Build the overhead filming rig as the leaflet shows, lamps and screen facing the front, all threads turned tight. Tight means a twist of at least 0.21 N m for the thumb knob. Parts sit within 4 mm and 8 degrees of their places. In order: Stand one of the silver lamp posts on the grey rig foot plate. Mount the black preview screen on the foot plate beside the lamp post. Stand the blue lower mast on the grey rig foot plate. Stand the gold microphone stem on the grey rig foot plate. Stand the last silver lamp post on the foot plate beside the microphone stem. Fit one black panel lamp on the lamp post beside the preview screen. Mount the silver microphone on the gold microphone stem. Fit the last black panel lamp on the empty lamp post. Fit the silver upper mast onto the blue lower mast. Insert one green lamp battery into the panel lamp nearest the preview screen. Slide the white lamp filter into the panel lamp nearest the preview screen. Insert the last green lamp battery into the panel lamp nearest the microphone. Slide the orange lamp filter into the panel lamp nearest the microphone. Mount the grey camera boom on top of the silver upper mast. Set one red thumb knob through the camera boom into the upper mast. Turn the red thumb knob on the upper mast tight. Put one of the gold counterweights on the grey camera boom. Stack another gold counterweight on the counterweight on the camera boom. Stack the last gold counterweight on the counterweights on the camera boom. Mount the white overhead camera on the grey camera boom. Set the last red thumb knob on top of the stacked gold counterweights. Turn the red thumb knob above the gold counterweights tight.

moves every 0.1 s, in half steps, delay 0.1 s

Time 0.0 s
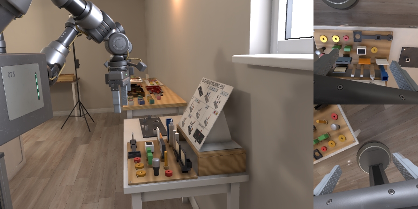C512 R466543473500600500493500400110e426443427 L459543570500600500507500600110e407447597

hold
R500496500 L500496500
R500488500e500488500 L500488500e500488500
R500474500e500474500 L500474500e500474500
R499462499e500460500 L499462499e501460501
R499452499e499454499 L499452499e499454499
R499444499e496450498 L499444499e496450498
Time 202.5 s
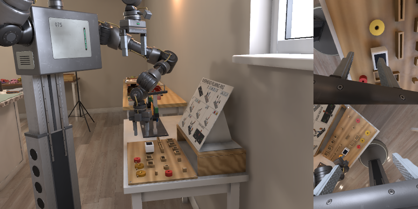C512 R477498512500600500447500415110e420398490 L471604571500600501597500477051e510513613

L451552437499482499500
L466542455500486500500
L482526476
hold
hold
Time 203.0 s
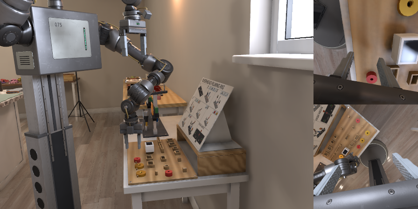C512 R477498512500600500447500415110e420398490 L464613560500600501599500487051e504522601

hold
hold
hold
L506500478499504499500
L514502451499510499500
L523500426500518500500
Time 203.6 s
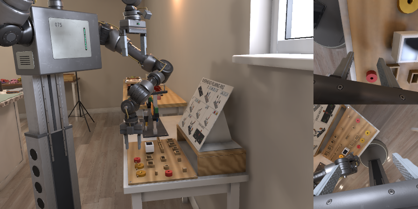C512 R477498512500600500447500415110e420398490 L465613556500600500599500484051e503522598

L525498419500524500500
L523496428500522500500
L515496449499514501500
L511496473
L503498492500502500500
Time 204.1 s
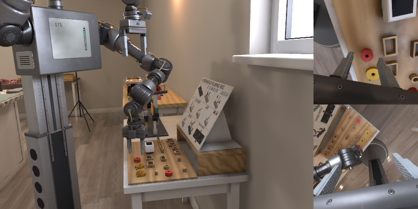C512 R477498512500600500447500415110e420398490 L470613542500600500596500471051e502519588

L500500500
hold
hold
L500520500499500499500
L500540500
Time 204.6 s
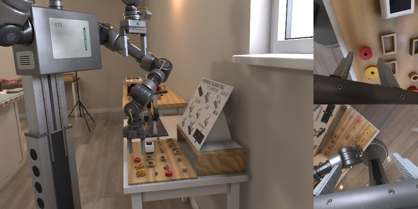C512 R477498512500600500447500415110e420398490 L470614541500600500595500470051e502519587

L499548501
L501540499e489514497
L500524500
hold
hold
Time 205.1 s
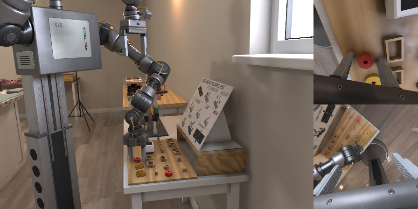C512 R477498512500600500447500415110e420398490 L470622542500600500595500470051e499523587

hold
hold
hold
L500500500500500500460
L500500500500500500460
L500500500500500500460
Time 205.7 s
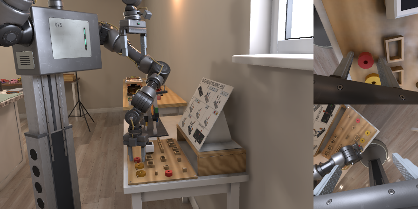C512 R477498512500600500447500415110e420398490 L470622542500600500595500470042e499523587

L500500500500500500460
hold
hold
L500498500
L500482500
L500468500
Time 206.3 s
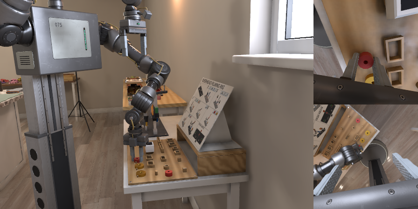C512 R477498512500600500447500415110e420398490 L470621542500600500595500470030e500523587

L500472500
hold
hold
hold
L507476513500496500500
L513450529500492500500
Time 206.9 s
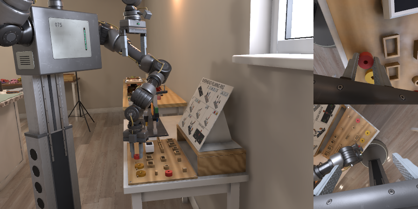C512 R477498512500600500447500415110e420398490 L470616542500600500596500471030e501520588

L528432556500480500500
L538432577501470501500
L544436590501462501500e546444586
L546440595500458500500e546430586
L546446592500456500500e536434593
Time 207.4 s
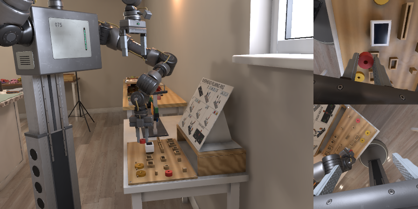C512 R477498512500600500447500415110e420398490 L479600560501600499600499495030e512508606

L543450589501456501500e523446600
L539452587501458501500
L537454586500458500500
L533458587500458500500
L532458586500458500500
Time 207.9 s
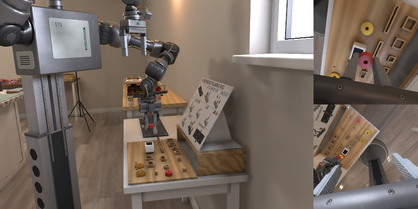C512 R477498512500600500447500415110e420398490 L488589581500600499595500531030e515497631

L526460583500458500500
L523460583501458501500
L518462582501458501500
L516460584500458500500
L512462585500458500500
